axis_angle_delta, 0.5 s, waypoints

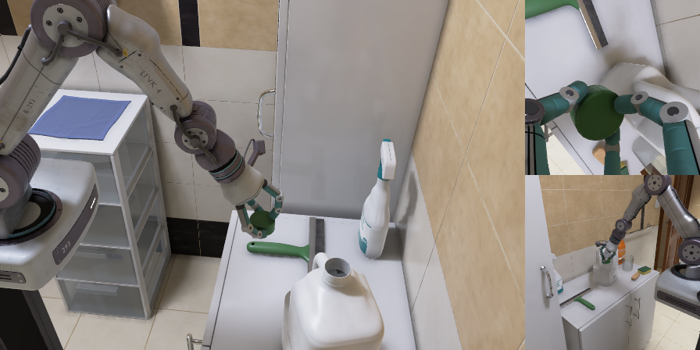R 488 75 245, 51 9 -86, 58 -77 26, 35, tips 0 -31 123, 8 5 116, -28 16 123. Camera 532 -557 835, -7 79 -61, 99 10 2

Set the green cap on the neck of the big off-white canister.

position: 4.2 -7.4 11.2; rotation: 0.00 0.01 -1.00 9.8; gripper: 2.0; thumb: 0.0 1.8 -0.6; index: 0.0 0.0 0.0; middle: 2.3 -1.3 -0.9
